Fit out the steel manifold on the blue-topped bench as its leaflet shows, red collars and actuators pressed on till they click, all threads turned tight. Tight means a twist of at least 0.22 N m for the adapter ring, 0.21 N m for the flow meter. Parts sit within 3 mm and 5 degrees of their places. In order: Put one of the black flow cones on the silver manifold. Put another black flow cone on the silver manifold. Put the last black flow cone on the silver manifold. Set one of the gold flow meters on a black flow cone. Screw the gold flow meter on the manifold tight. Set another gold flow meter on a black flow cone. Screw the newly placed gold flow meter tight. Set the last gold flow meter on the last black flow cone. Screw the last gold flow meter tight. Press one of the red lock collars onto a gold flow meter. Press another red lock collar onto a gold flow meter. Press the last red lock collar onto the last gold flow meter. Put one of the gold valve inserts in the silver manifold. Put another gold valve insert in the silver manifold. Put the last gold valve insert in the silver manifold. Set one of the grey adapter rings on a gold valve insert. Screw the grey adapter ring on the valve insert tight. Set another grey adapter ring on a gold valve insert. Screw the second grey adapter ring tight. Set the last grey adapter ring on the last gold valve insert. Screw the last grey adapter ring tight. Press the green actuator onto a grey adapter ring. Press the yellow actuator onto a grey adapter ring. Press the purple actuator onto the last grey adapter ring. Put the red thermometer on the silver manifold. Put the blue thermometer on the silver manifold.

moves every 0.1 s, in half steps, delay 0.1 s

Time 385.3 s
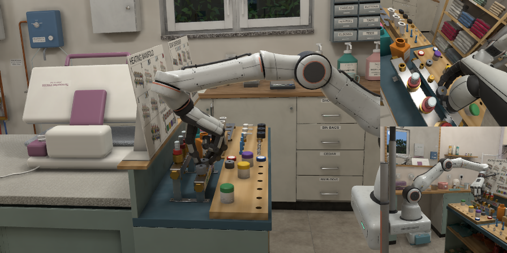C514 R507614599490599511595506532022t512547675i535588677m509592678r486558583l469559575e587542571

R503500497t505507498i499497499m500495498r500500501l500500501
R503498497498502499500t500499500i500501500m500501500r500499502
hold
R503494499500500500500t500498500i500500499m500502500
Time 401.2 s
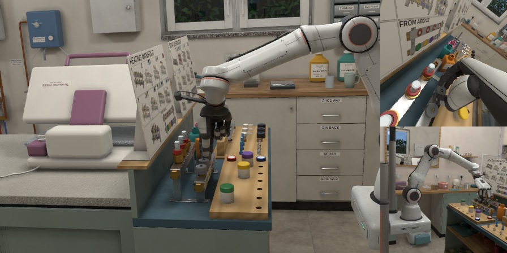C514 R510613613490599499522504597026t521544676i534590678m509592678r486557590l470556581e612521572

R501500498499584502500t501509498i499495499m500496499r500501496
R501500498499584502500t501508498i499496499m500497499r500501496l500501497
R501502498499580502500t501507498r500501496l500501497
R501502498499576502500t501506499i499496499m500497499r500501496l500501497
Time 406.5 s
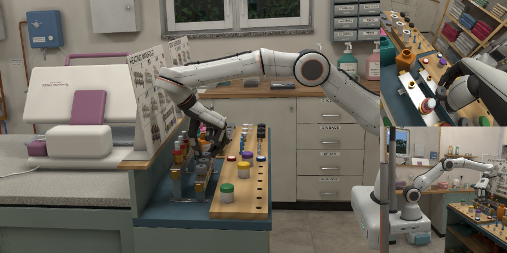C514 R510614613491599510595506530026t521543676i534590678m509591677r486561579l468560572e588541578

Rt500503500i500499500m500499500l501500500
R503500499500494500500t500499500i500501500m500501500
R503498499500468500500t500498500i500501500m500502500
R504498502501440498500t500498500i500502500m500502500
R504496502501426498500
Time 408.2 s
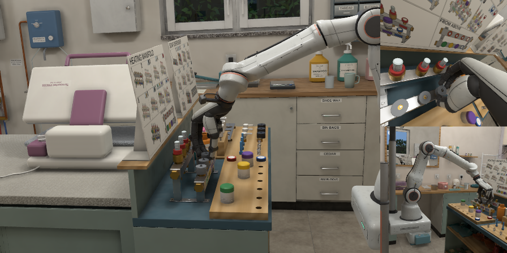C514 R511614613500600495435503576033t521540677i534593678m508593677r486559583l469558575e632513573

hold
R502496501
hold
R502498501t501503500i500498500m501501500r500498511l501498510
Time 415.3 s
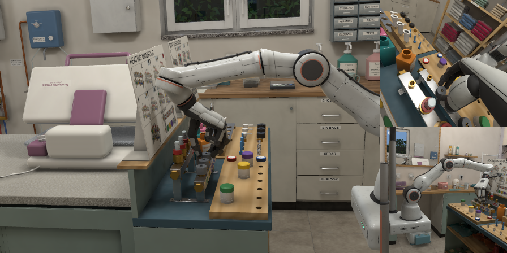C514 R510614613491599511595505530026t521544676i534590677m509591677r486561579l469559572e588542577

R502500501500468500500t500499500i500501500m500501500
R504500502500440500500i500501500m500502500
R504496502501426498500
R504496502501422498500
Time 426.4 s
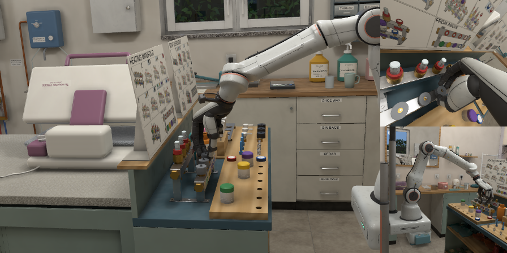C514 R511614613496600495459503591026t522544676i534590678m509591677r486557591l470556582e626515572

R502500501501584503500r500500496l501501496
R503500499501586503500t502516496i499491498r500500496
R501500498498586504500t502515496i498493498r500501496l500501497
R502500501498586504500t502514496m499493498r499501496l500501497
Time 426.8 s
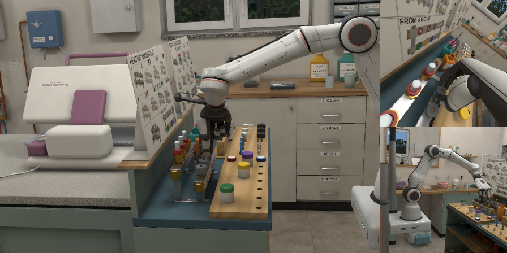C514 R511614613490600499522503598025t521544676i534589678m509591677r486557586l471557577e612522572

R502500501500584504500t502513497r499501496l500501497
R500500500501582503500t502512497i499494498m500494498r499501497l500501497
R500500500499580502500m500495498r500502497
R500502500497576501500t501511497l500501498
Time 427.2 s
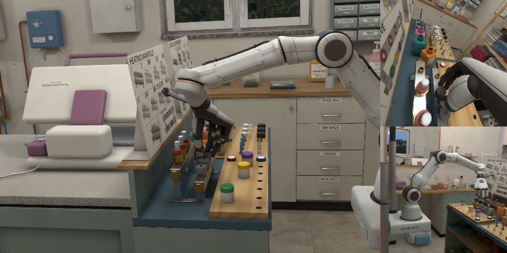C514 R510614613488599507575504565025t521543676i534589678m509591677r486558581l469559574e596533574

R499502502497568501500i499495499m500495499r500502499
R499502502497542501500r499502499
R502502501499516502500
R502500501
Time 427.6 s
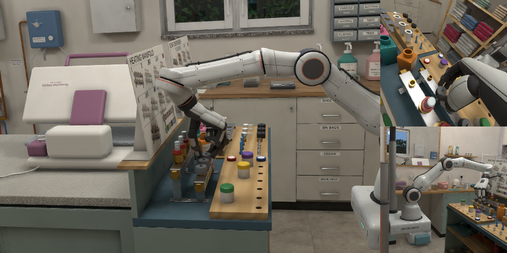C514 R510614613491599511595506531026t520544676i534589678m509591678r486560580l469559572e588541577

Rt503510498
Rt502507499i499496499m500497499
R502500501498498499500t500502500i500499500m500499500
R502500501500492500500t499500500i500501500m500501500
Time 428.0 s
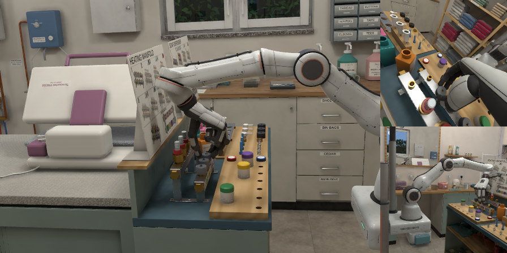C514 R510614613491599510595506530027t521543676i534590678m509591678r485561580l469559572e588541578

R502500501500468500500t500499500i500501500
R502500501501440498500t500498500i500502500m500502500
R504498502501426498500
R504496500499420497500i500501500m500501500
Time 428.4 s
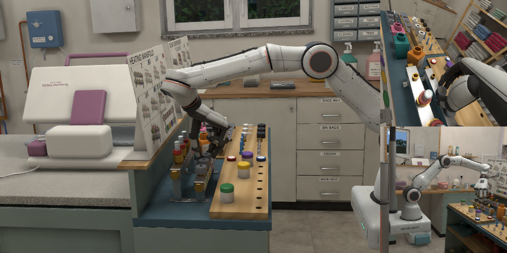C514 R510615613489599506577504564031t521541677i534592678m509593678r485561580l469559572e597533574

R503494499500416496500
R502496501500416496500
R502496501500414496500i500501500r501500504l500498505
R504494502502416496500t500499500r501499505
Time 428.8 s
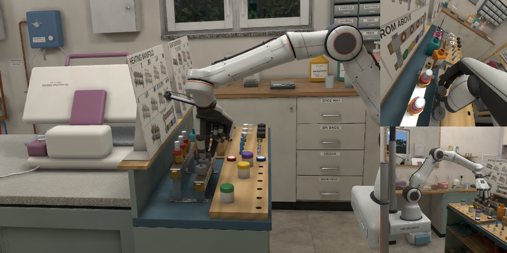C514 R510615613492600498524504597032t521540677i534592678m509594678r486560580l469559573e612522572

R504494502502414496500i500501500
R502496501502416496500i500501500r500499503l500500502
R502496501503418499500t501499500r499499503l501500502
R504496502501426503500l501500502
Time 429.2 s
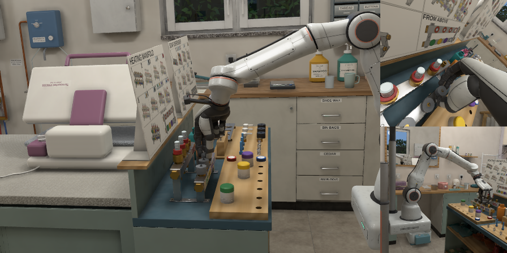C514 R511615613499600496460503592033t521539677i534594678m509594678r486559586l469557578e626515573

R504494502501436503500r499500503l501500502
R504496502499446502500r500500503l500500502
R502496501498470504500r500500503l500500502
R501496503498490504500r500500503l500500502
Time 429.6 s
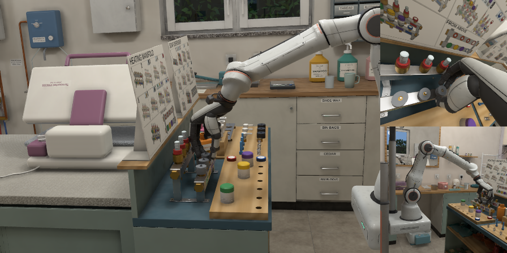C514 R511615613500600495429503570034t521539677i534594678m509594678r486559590l469557581e633513574

Rr500499502
Rr500499502l501499501
Rt500503500i500497500m500497500r500499503l501498503
R502498501500502500500i500498500m500498500r500499502
R502498501500506500500t501512498i499494499m500494498r500500499l501500499
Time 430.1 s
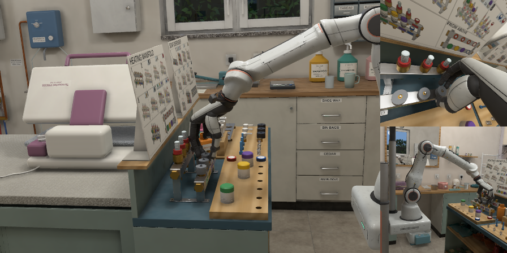C514 R511614613499600495428503570031t521540677i534592678m509593678r486557593l469556584e633513574

R503500499500524500500t502520494i499491497m500490496r500500496l501501496
R503498499500546500500t501513496i499494498m500494497r500500496
R503498499500562500500t500509497i499496498m500495498r500500496l501501496
R502498501500572500500t500509498i499495499m500494498r500500496l501501497
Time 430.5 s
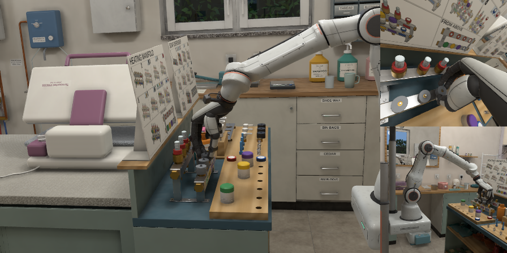C514 R511614613498600495442503582025t522545676i534590677m509592678r486557590l470556581e631514573

R502498501501580503500t501513496i499493498m500492497r500501496l501501497
R502498501501584503500t501516496i499492498m500491497r500501496l500501497
R503498499498584504500t501518495i499492498m499490497r500501496l500501497
R503498499498584504500t501517496r500501496l500501497
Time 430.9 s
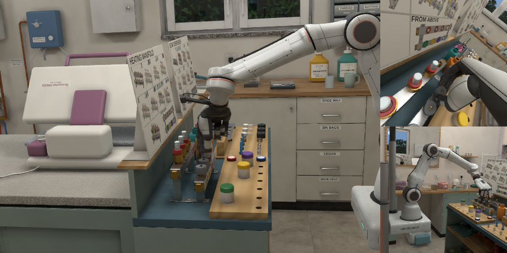C514 R510614613492600498506503600026t521544676i534590677m509591677r486558585l470558576e616520572

R504498502498584504500t502515496m500491497r500501496l500501497
R502500501498584504500t501514496i498493498m500492497
R503500499499584502500t501512497i499495499m500493498r499502498
R503500499499582502500t501511497i499496499m500494498
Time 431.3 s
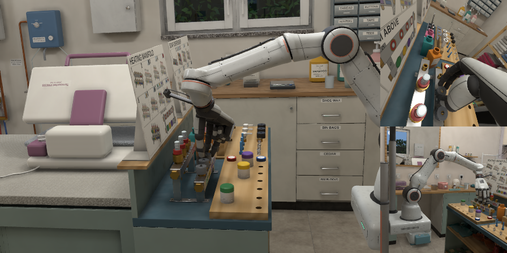C514 R510614613488599504564505576025t521544676i534589677m509591678r486559581l469559573e600530573

R500500500499576502500t501510497r499502499
R500500500497568501500t501509498i499496499m500495498
R500502500497542501500t502508498i499497499m500495498r500501499
hold
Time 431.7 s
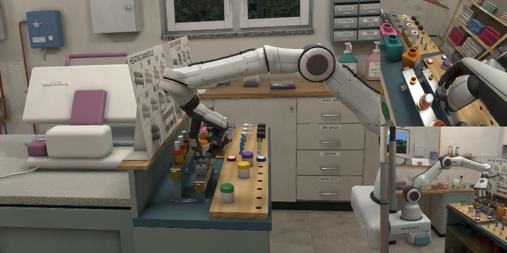C514 R510614613490599511594506533026t520544676i534589678m509592678r485561580l469559573e589541577

R503500499498502499500
hold
Rt502509498
Rt502507498m500496498
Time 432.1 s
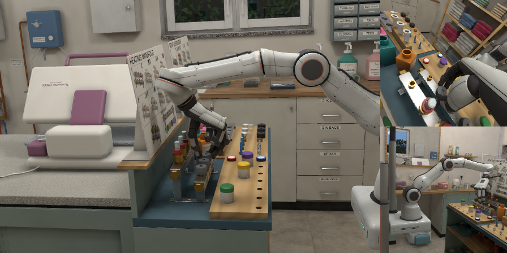C514 R510614613491599510595505531026t521544676i534589678m509592678r486561580l469559573e588541578

Rt501502500i500499500m500498500
R502500501500494500500t500499500i500501500m500501500
R502500501500464500500t500499500i500502500m500501500
R504500500501434498500t500498500i500502500m500502500
R504498500501418498500
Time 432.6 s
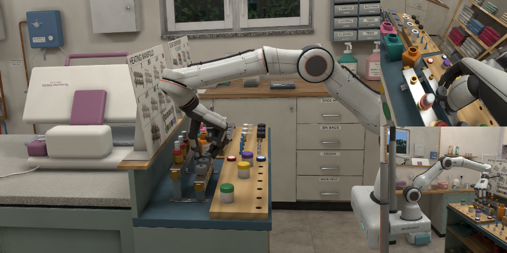C514 R510615613490599508584505554030t521541676i534592678m509593678r486561580l469559573e594535575

R504496502499410497500
R504494502500406496500
R502496501500404494500i500501500r500499502l500499502
R502496501502404494500
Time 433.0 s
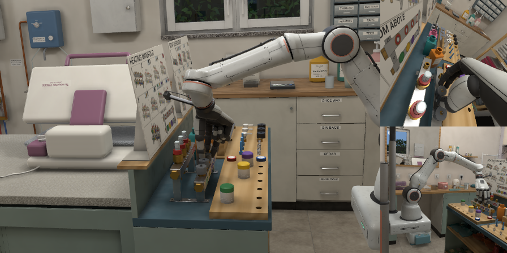C514 R510615613492600499529503596032t521541676i534592678m509594678r486561580l469559573e610522572

R502496501502412496500
R502494501503446499500r500500502l501500501
Rr500499502l501499502
R502496501501498503500t500499500r500499503l501498503
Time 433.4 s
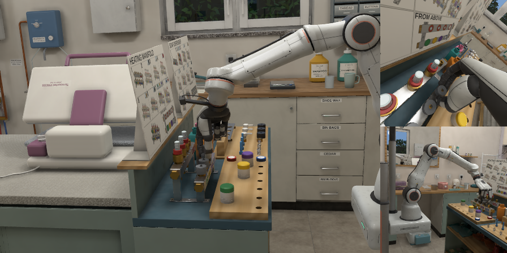C514 R511615613496600497486502599032t521541676i534593678m509594678r486560583l469558575e621517572

Rr500499503
Rt500502500i500498500m500497500r500498510l501498508
Rt500504500i500496500m500495500
R502498501499502502500i500496500m500495500
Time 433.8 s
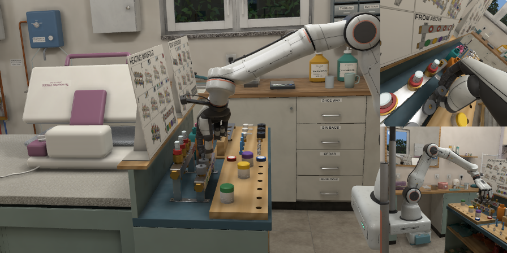C514 R511615613495600497487502599029t521542676i534591678m509592678r486557592l470555583e621517572

Rt500499500i500499500m500500499
R503500499500510500500t501511497i499496498m500494497r500500498l500501499
R503500499499542502500t503524493i498490497m499489495r500500496l501501497
R502498501498576506500t504533489i497485495m499484494r500500496l501501496
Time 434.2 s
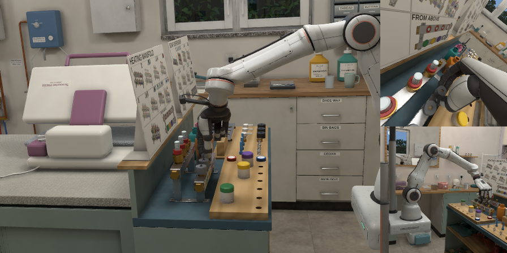C514 R511615613493600497501503600026t521544676i534590677m509591677r486557592l470556583e618518572

R502498501500592506500t504527491i498487496m499486495r500500496l501501496
R502500501500596506500t505530489i497485495m499485494r500500496l501501496
R503500499500596504500r500500496
R503500499498594504500t508530490i497487496m499484494r500501496l500501497
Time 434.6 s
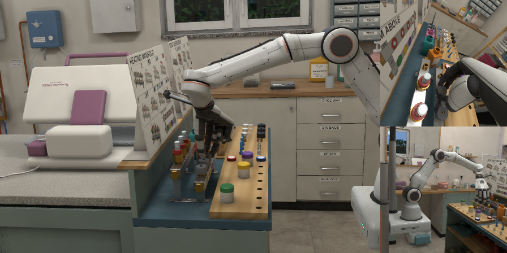C514 R510615613488599505565504576024t517545676i534588677m509592678r486557587l470557578e601529573

R503500499499588502500t509530490r500501496l500501497
R502500501497578501500t512529490r500501496l500501497
R503502499497548501500
R503502499497518501500t516527491i497489496r499501497l500501498
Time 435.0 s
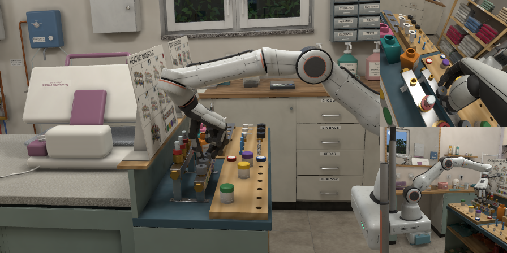C514 R510614614490599511594506532022t512546675i534587677m508592678r486558582l470558574e589541577

R503502497
R503502497498502499500t518526491r499502498l500501498
hold
Rt519526491i497490497r500502499
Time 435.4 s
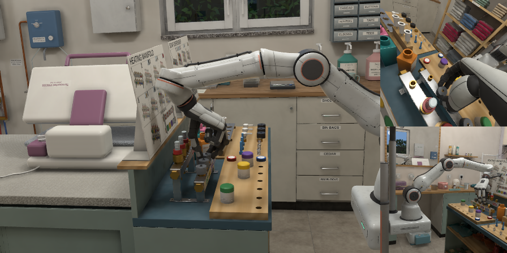C514 R510614614491599511595506531023t514545675i534587677m508592678r486560580l469559572e588541577

Rt514520494i498492497m500488495
Rt503507498i499497499m500496498r499500500
R503502497498500499500t497500500i500501500m500501500r500499500
Rt497499500l500500501
R503502497499494502500t499499500i500502500m500502500
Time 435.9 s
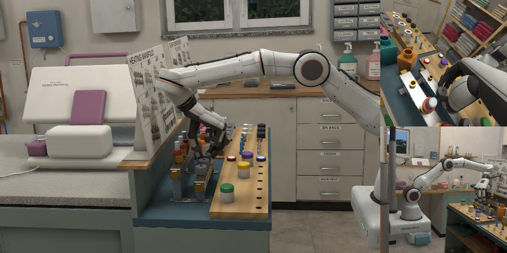C514 R510615614491599511595505532027t513543675i534588677m509594678r486559580l469559572e588542577

R505500498500464500500t500499500i500502500m500502500
R505498498501430498500t500499500
R504496500499412497500t500499499
R504494502500404496500i499500500m500499500
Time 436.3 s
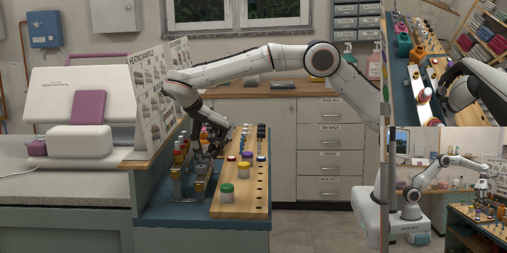C514 R510615613489599505572505569030t513542675i535591677m509595678r486559580l468559573e598531574

R502494501500400494500
R502496501500408494500
R503496499501444498500
R503496499502480501500i500499499
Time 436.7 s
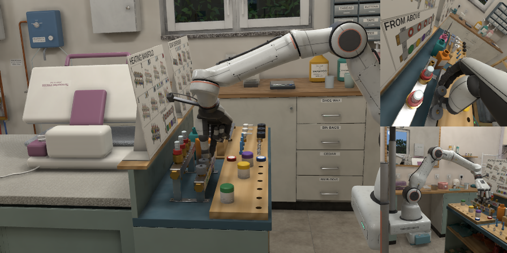C514 R511615613492600498522503598031t513541674i534591677m509594678r486559580l468559573e611522572

hold
hold
Rt509499502i500503501m500497500r500498514l502496512
R502498501499502502500t509504502m500495500
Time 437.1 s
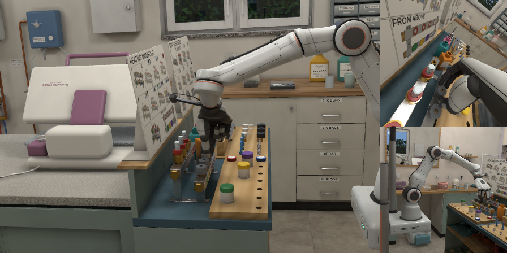C514 R510615613492600499518503598031t515541675i534592677m509594678r486558583l469558575e614521572

Rt507503502i500503501m500495500
R502498501500508500500m500500499
R502498501499544502500t501505498i499497499m500496498
R502500501500580506500t502518494i499491498m500490496r500500496l500501497
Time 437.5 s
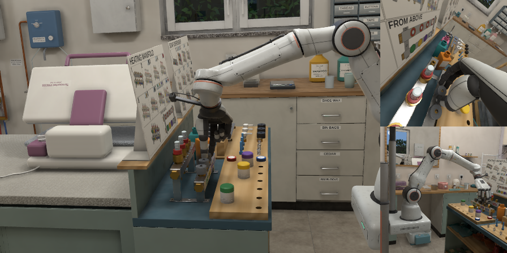C514 R511615613491600499525503597031t521542677i534595678m509592678r486557594l470555585e613521572

R500502500501594507500t503529489i498485496m499485494l501500496
R500500500500596504500t505531489i498487496m499484493r500500496l501501496
R502502501499594502500t508530490m499483494r500500496l501501496
R501502503499582502500t512529490i498488496m500482493r500500496
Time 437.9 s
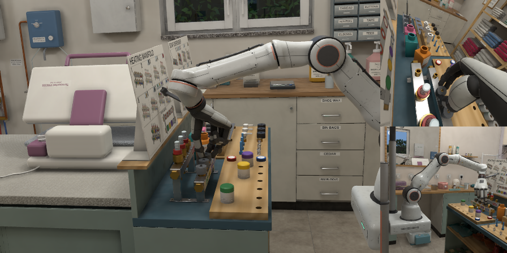C514 R510614613489599509586505551022t512546675i534590677m508590677r486557589l470556580e593536575

R501502503497552501500t515529491m500484494r500501496l500501497
Rt517529490i498489497m499483493r500501496l500501497
R502502501
Rt518530490r499501496l500501497
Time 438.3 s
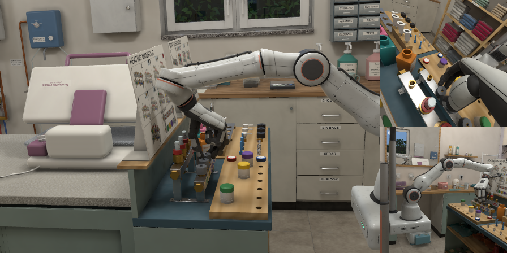C514 R510614613491599511595505531022t512546675i534589677m509591678r486558584l470558576e588541577

Rt514522494i498492498m499487495
R502500501t505507498i499497499m500495498r500500501l501500500
R502498501500500500500t500499500i500500499m501500500l500499502
Rt500499500i500501500m500501500
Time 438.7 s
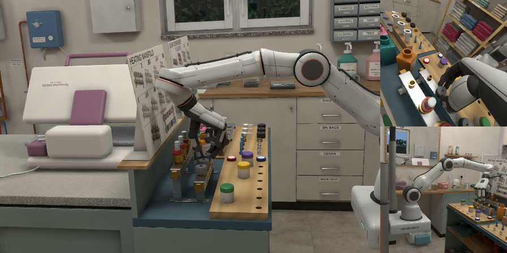C514 R510614613491599510595505532025t512545675i534589677m509592678r486558583l470558575e588541577

R503494499499500502500t500498500i500502500m500501500l500500501
R504478495499498502500t501498500i500502500m500502500
R507464483500492500500t502493500i500506500m500505499r500500502l501500501
R514470452500476496500t505488501i500511501m500509500r500500504l501498504
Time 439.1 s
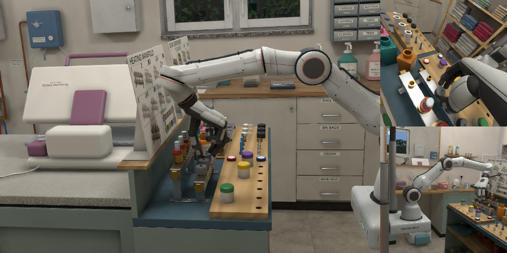C514 R510611613490599510594506534029t512543675i534592677m509594678r486558584l469558576e589540577

R521486420499460493500t507490501r500500505
R527494399497452492500t506494501i499505501r499501505l501498504
R530492393497448492500t504497501r500500503l500499503
R529492391498446490500t503499501r500500503
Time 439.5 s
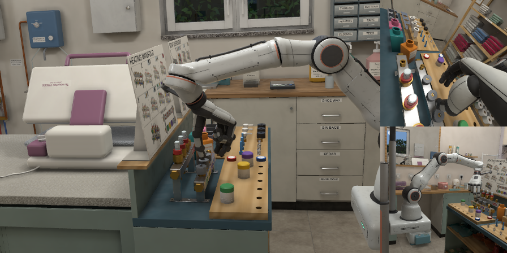C514 R516608591493600505576502565050t519531676i534602678m509602678r486558590l470555582e601529566

R527492390498446490500l500500502
R527494390497446492500t501500500r500499502l500500502
R528498397497450492500r500499502
R523518421496462494500
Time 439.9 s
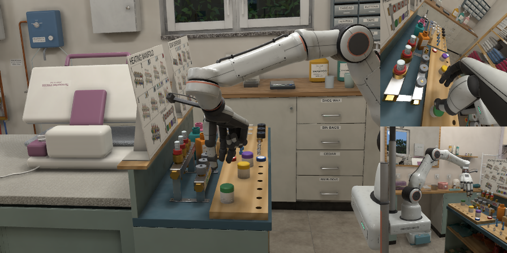C514 R522608567498600502544499590050t521531677i533602678m509602678r486557593l469555584e611522558

R515538450495476496500
R507544479497488497500
R502534496
R501518503
